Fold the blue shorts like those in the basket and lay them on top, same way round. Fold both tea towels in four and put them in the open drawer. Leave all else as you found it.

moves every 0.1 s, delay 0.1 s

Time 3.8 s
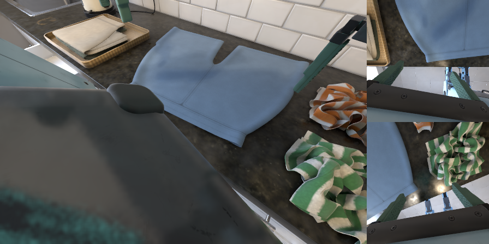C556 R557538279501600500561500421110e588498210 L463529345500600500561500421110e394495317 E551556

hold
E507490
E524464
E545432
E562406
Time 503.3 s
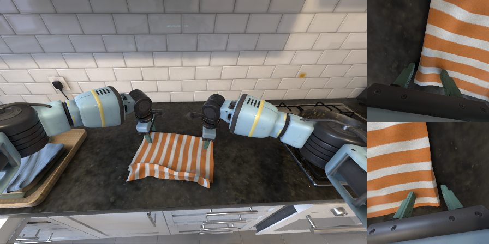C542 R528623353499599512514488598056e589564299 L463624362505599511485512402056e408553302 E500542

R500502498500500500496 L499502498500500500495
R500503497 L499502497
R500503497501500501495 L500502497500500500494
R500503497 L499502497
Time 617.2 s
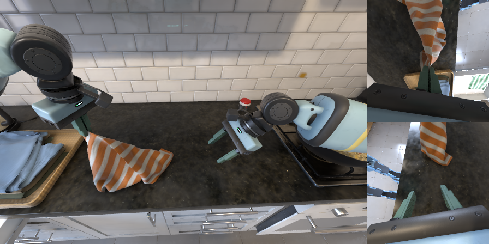C542 R526594318444583500467478592059e623552279 L431570317481598507464499407002e378512271 E500542

R488501509510487493500
R488501510510487492500
R488501510510488492500
R487501510509488493497
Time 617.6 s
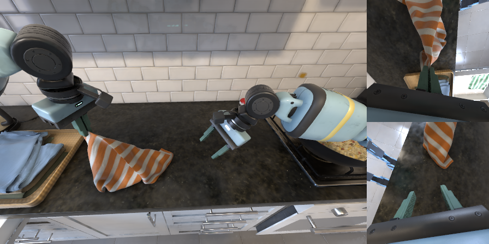C542 R521594322454589502448470580059e615550287 L431571317481598507464499407002e378512271 E500542

R486502509507488493500
R485502509504488492500
R482503510503487492500
R480504510502487492500
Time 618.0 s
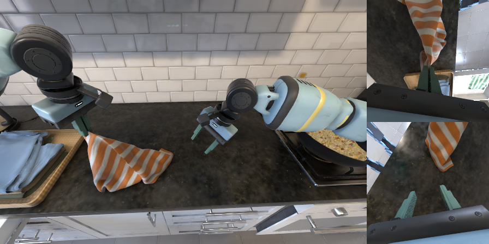C542 R514595327464593501430472566056e604548294 L431571317481598507464499407002e378512271 E500542

R479505511502487491500e465491516
R479505511503488491496
R478505511503488492500
R478507511502488492500
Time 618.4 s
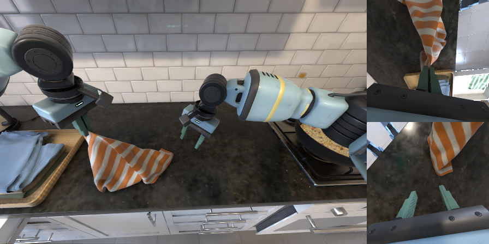C542 R505598332476597498416481550052e588546301 L431571318481598507464499407002e378512271 E500542

R478506511502487492500
R478507511503487492500
R479507510503487492500
R481507509503487492497
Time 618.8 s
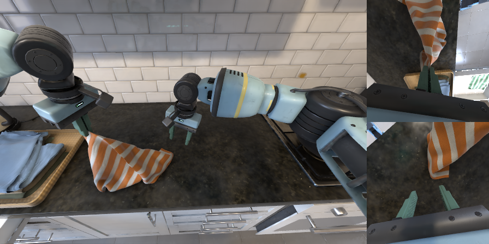C542 R496601336489599498406491532052e571545305 L431571318481598507464499407002e378512271 E500542

R482508507503488492500
R484508506503488492500
R485508505502490495500
R486509504501493499500
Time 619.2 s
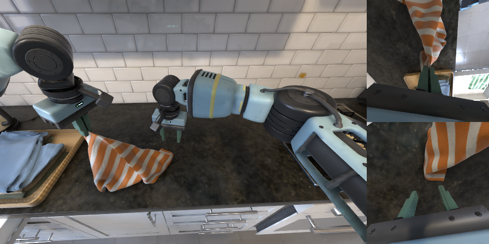C542 R488604339500600500401500515049e557546305 L431571318481598507464499407002e378512271 E500542

R487511502500494500500
R487511501500494500500e485503498
R488512500500494500500
R489512500500494500500
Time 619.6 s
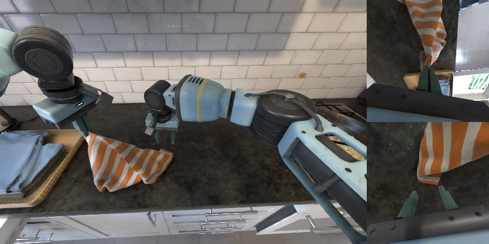C542 R483609340501600500400501506049e550548304 L431571318481598507464499407002e378512271 E500542

R493508500
hold
hold
hold
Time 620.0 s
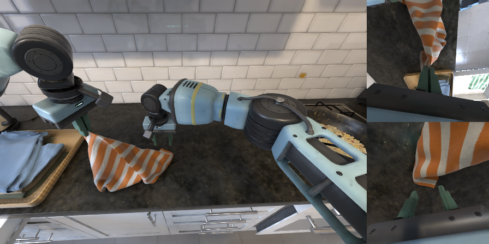C542 R481611340501600499400501503049e548549304 L431571318481598507464499407002e378512271 E500542

R500509498501500501500
R501519497
R501523496
R501521497
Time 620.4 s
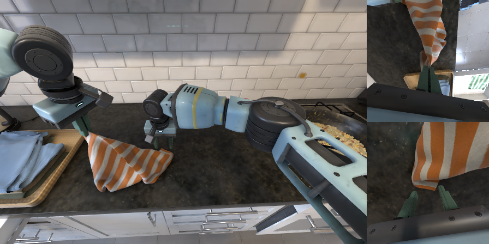C542 R481617339500600500400500503049e549553304 L431571318481598507464499407002e378512271 E500542

R500516497
R500511496
R500507496
R501507497
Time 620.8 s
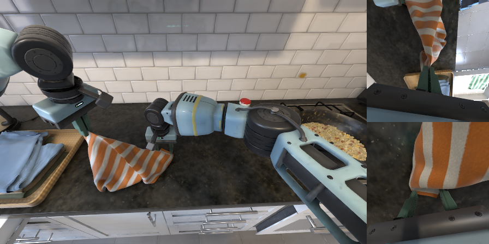C542 R481623338500600500400500503049e549556304 L431571318481598507464499407002e378512271 E500542

R500508497
R500508497
hold
R500503499500500500497
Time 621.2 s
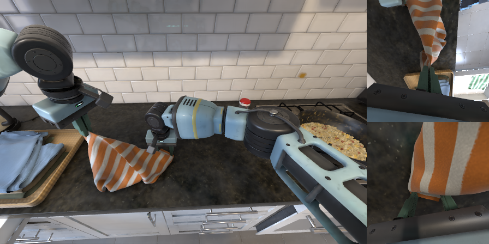C542 R481625337500600501400500503049e550557304 L431571318481598507464499407002e378512271 E500542

R500503499500500500492
hold
hold
hold
R500503500499500501497
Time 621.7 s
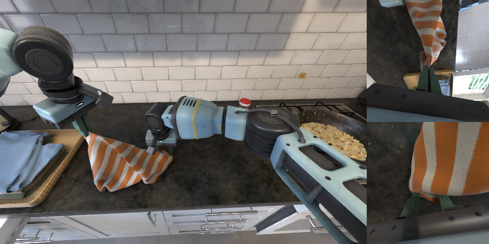C542 R481625337500600501400500503042e550557304 L431571318481598507464499407002e378512271 E500542

hold
R500503500500500500500
hold
R500503500500500500495
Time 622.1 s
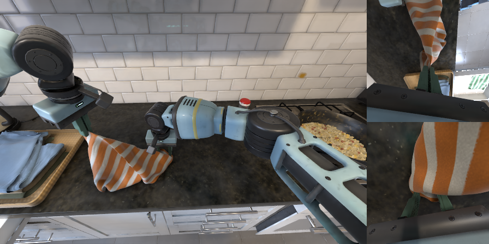C542 R481625337500600501400500503039e550557304 L431571318481598507464499407002e378512271 E500542

hold
hold
hold
R500503500500500500495
hold
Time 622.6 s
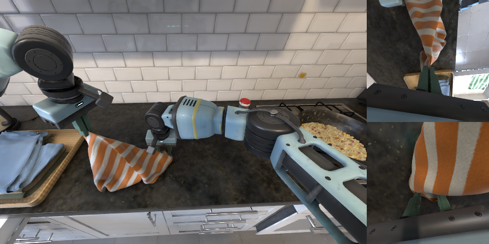C542 R481625337500600501400500503029e550557304 L431571318481598507464499407002e378512271 E500542

hold
hold
R500503500500500500496
hold
hold
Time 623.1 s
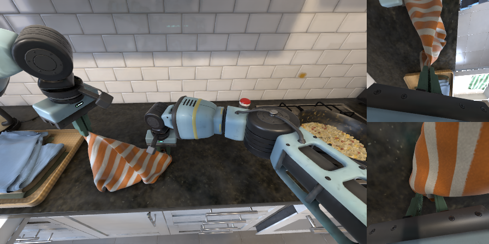C542 R481625337500600501400500503026e550557304 L431571318481598507464499407002e378512271 E500542

hold
R501503500500500500495
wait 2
R500503500
R500503500499500500496
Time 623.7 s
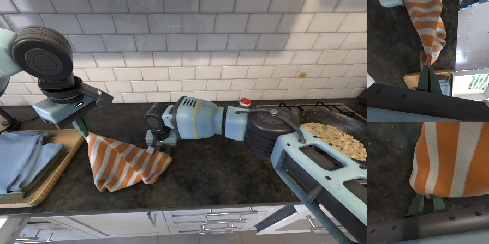C542 R481625337500600501400500503021e550557304 L431571318481598507464499407002e378512271 E500542

hold
R500503500500500500500
hold
R501503500500500500495
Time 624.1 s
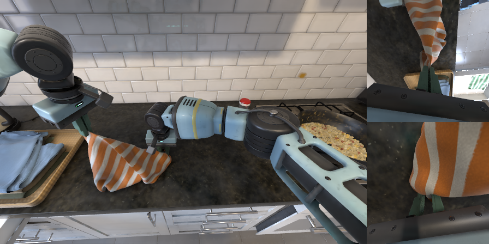C542 R481625337500600501400500502017e550557304 L431571318481598507464499407002e378512271 E500542

hold
hold
hold
R500503500500500500496
hold
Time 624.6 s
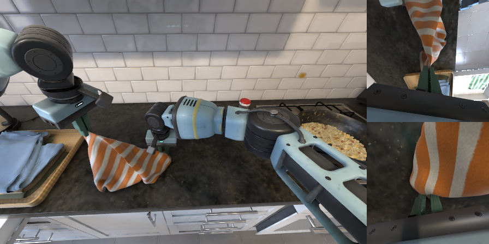C542 R481625337500600501400500502008e550557304 L431571318481598507464499407002e378512271 E500542

hold
hold
R500503500500500500497
hold
R501503500500500500504
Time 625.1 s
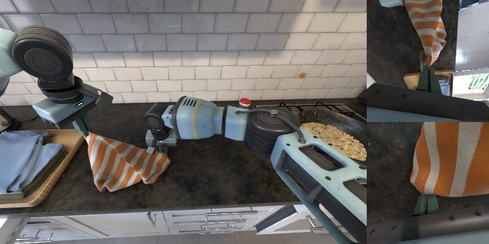C542 R481625337500600501400500502003e550557304 L431571318481598507464499407002e378512271 E500542

hold
R500503500500500500495
hold
hold
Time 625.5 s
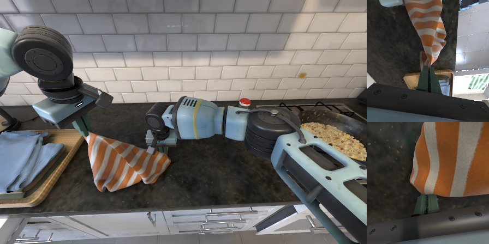C542 R481625337499600501400499503003e550557304 L431571318481598507464499407002e378512271 E500542

hold
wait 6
R504495501499505500500e503494501 L501498503
R508488503499510500500e507489502 L502497506
R510483504499511500500 L503496507
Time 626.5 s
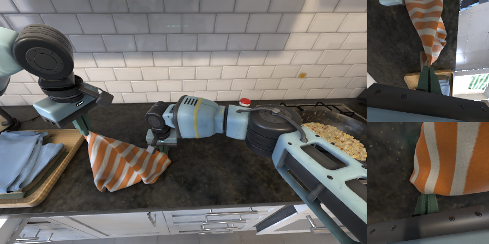C542 R483622337499600500400499510003e552555304 L432570319481598507464500407002e379511272 E500542

R511484503499511500500 L504497507501500500500
R512485504500512499500 L505496508
R512488504499512499500 L505497509
R513491504499513500500 L505498509500501500500
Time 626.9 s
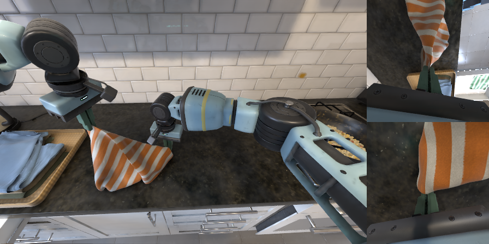C542 R488616339500600500404500527003e556551305 L434568322481598508464500407002e381510274 E500542

R514493505500515500500 L507498509
R515493505500515500500 L508497510500501499500
R516493506500515500500 L508497510
R517494506500515500500 L508498511
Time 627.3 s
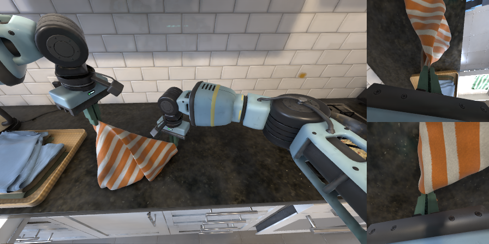C542 R494613341500600500412500548003e562550305 L437567326482598508462500407002e385510277 E500542

R517495507500515500500 L510498511499501499500e512497509
R518495507500516500500e514494500 L511498512e512496508
R519496507499516500500e514493499 L511498512e512497508
R519495507500515500500e514495499 L511498512500501499500e512498508
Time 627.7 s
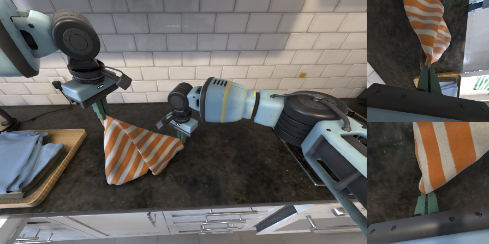C542 R502610344499600500426500567003e569547305 L441566331483598507461500408002e390508281 E500542

R519498507500515499500 L511500512
R518498507500515499500 L511500512
R517499508500515500500 L511500513500501499500
R517500507500515500500 L512500513
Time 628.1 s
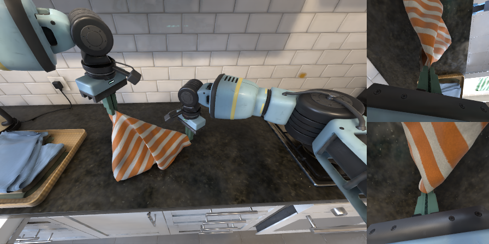C542 R510609347500600500443500582003e574547305 L446566337484598507460500408002e395508285 E500542

R517501507500515500500 L512501513500501499500
R517501508500514500500 L513502514500501498500
R517502508500514500500 L514504515499502498500
R517503508500514500500 L515505514
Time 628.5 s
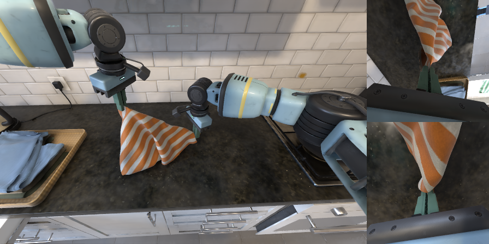C542 R518610350499600500462500593003e579548304 L452567343486599506458500409002e401510289 E500542

R517503508500514500500 L515506514500501499500
R517503508500514500500e508498498 L514506515500502498500
R516504508500514500500e507498499 L513507515
R514504508500514500500 L513507515499501499500e517503508
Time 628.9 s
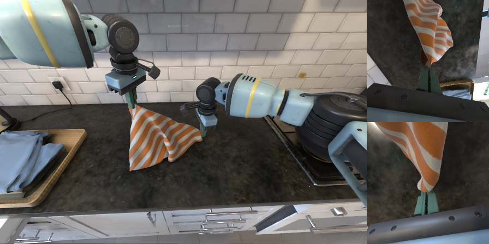C542 R525611353499600500483500598003e583548303 L458570349488599506456500410002e408513294 E500542

R514505507500514500500 L512509514499501499500
R513503507500515500500 L511507514500502498500
R512505506500514500500 L509509513500502498500
R510505506500511500500 L507509512500502499500
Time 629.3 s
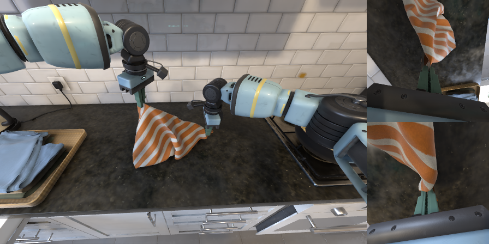C542 R531613356499600500504500600003e585549302 L463573355491599505454500411002e414515297 E500542

R509505506500509500500 L506509512500502499500
R508506505500508500500 L506511512500502499500
R508506505500507499500 L506513511
R508507505500507499500 L505514510500502499500
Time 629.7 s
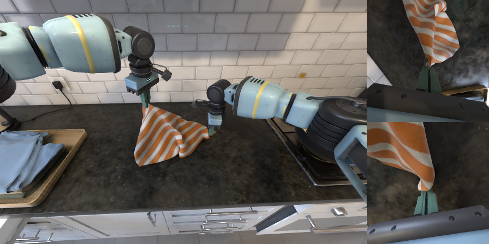C542 R535615358500600500516500599003e586550302 L466578360492600505452500412002e419519300 E500542

R507508505500507500500 L505515510499502499500
R507509504500507500500 L504516510499502499500
R506510504500508500500 L504517510
R505510504500508500500 L504518509500502499500
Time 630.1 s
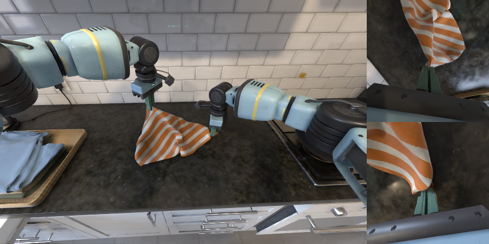C542 R538619360500600500527500596003e586552302 L468585364493600504449500414002e423525303 E500542

R504509503500507500500 L503517508e508509504
R502506502 L502510505500501500500
hold
L500500500
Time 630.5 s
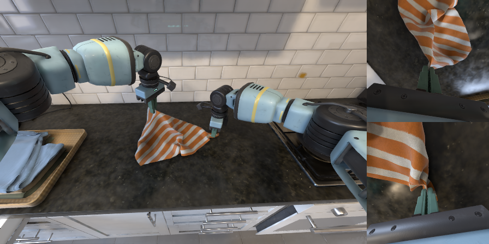C542 R539622361500600500533500594003e586554302 L469590367494600504448500415002e425528304 E500542

hold
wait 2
R501487491501499501500 L498493490500498498500
R501474482502497502500e523482494 L496487480500496497500
R501467478502497502500 L495482475500495496500
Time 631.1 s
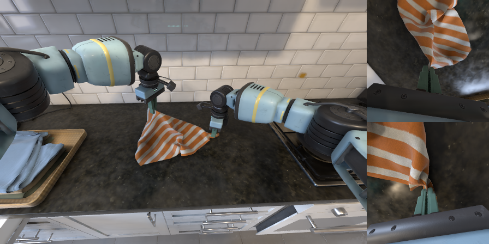C542 R539618358499600501532499595003e591550300 L468588364496600504450501414002e420525302 E500542

R501469477502497501500 L496484474500494496500
R502470479502496501500 L496484476500494496500e477485488
R501470480501496502500 L496484478499495497500
R501470480501497502500 L496483478499495497500
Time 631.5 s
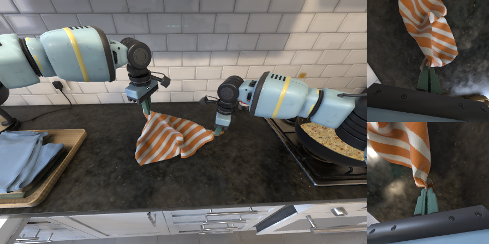C542 R539604349496600505526496596003e600543296 L466580353501600505457504410002e410519297 E500542

R501469480502497501500 L496482477500495496500
R500469479502496501500e514483490 L497481477500495496500
R500470479502496502500e513483490 L497481478500494496500
R501469480501497502500 L497481479500495497500
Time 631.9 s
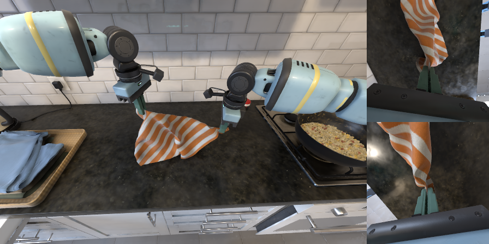C542 R539591340494599508521493597003e607536292 L465573344506600505465507407002e401514291 E500542

R500470480500497501500 L497482479499496498500
R500469480500497501500 L497480480499496498500e489488487
R500469479500498501500 L496480479499496499500
R500468479500498502500 L497478479499496499500
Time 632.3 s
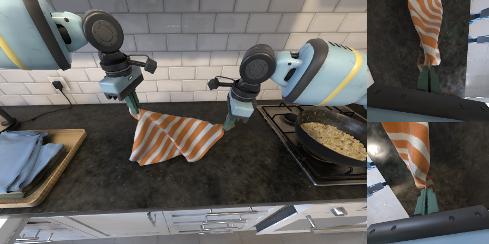C542 R539578332491599509517493598003e611531288 L463564335509599505471507405002e395510286 E500542

R499470479499498501500 L498480479499496498500
R499468481500497501500 L498478480500497498500
R499469481500497501500 L497478481500497498500
R500470480500498501500 L498479481499496498500e494490487
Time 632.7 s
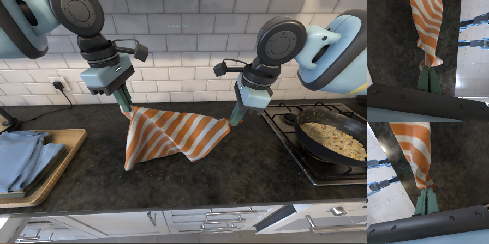C542 R539564323489599509514493599003e613526285 L462555326511599505476508403002e391507281 E500542

R500470480500498502500e504485492 L499479481499496498500e495489487
R500471481500497502500e502483491 L499479481499496499500
R500469483 L499477482500497499500
R500473483499498501500 L499480483499497498500
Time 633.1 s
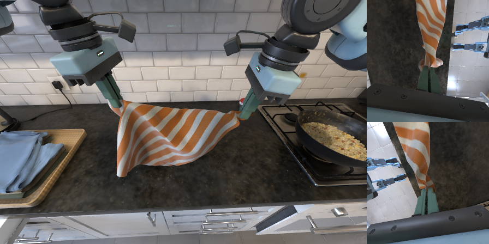C542 R539551314487599509511493599003e614518281 L461545317513599505482507402002e388502274 E500542

R500473483 L499480483498497498500
R500473484499499501500 L499480484498498499500
R500473484499498501500 L500480484499498499500
R500475485498498501500 L500480484499498499500e498499497
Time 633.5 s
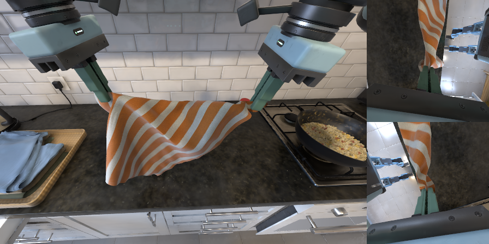C542 R539539306485599507509494599003e614514279 L461536310515599504486506401002e387500271 E500542

R500475485 L500480485498497499500
R500476486499499501500 L500481486498497499500
R501477487499499501500 L500482487499498499500
R501486492499499501500e500493495 L500488492499499499500
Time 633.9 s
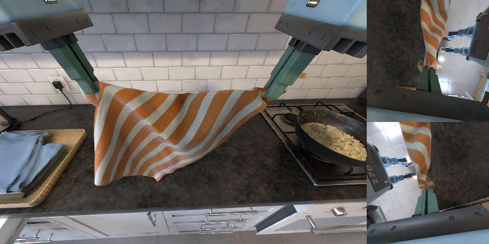C542 R539528300483598505507496600003e613509277 L461528303517599502490504401002e386499269 E500542

R500495497 L500496497
hold
hold
hold
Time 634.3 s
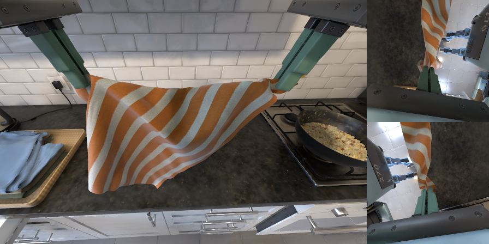C542 R539525298483598505506497600003e613508275 L461526301518598502490503401002e386498268 E500542

hold
hold
hold
hold
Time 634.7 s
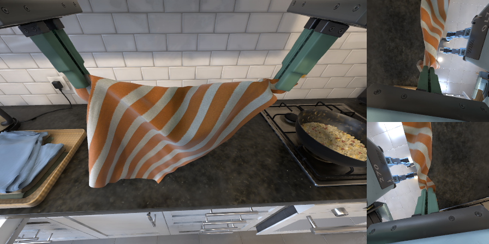C542 R539525298483598505506497600003e613508275 L461526301518598502490504401002e386498268 E500542

hold
hold
hold
hold
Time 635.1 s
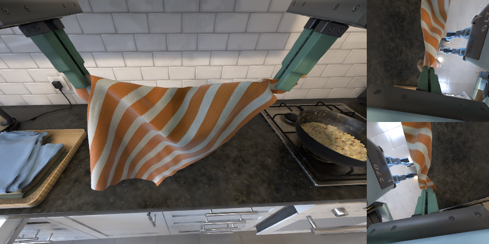C542 R539525298483598504506497600003e613508275 L461526301518598502490503401002e386498268 E500542

hold
hold
hold
hold
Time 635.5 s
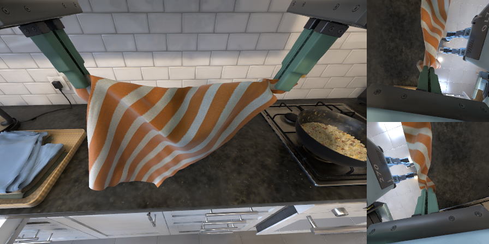C542 R539525298483598504506497600003e613508275 L461526301518598502490503401002e386498268 E500542

hold
hold
hold
hold
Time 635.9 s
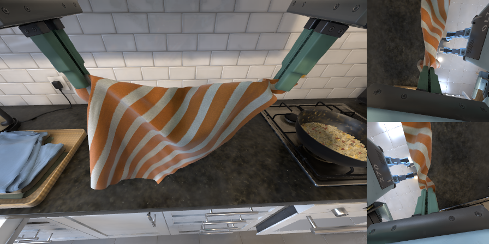C542 R539525298483598504506497600003e613508275 L461526301518598502490503401002e386498268 E500542

hold
hold
hold
hold
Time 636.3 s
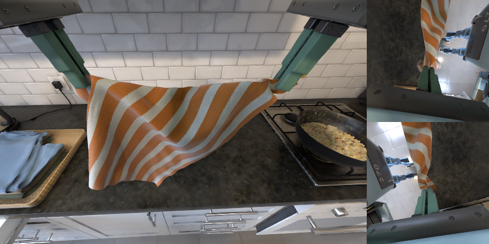C542 R539525298483598504506497600003e613508275 L461526301518598502490503401002e386498268 E500542

hold
hold
hold
hold
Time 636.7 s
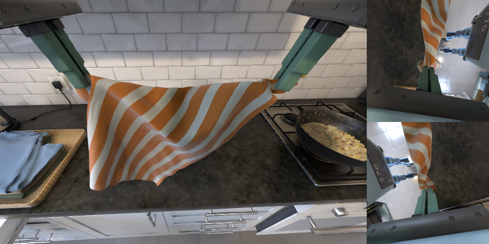C542 R539525298483598504506497600003e613508275 L461526301518598502490503401002e386498268 E500542

hold
hold
R500512506502500499500 L500510506502500500500
R501523512503500499500 L501521512503500501500
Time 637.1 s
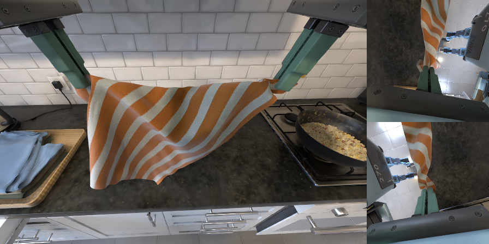C542 R539526298483598505506496600003e613509276 L461526302518598502490504401002e386499269 E500542

R501526515503500499500 L501525515503500501500e498506505
R501522516503500499500 L501522516504500501500e499504504
R501520516504500499500 L500518517505500501500e500505505
R501519517504500499500 L500517518504500501500e502506507
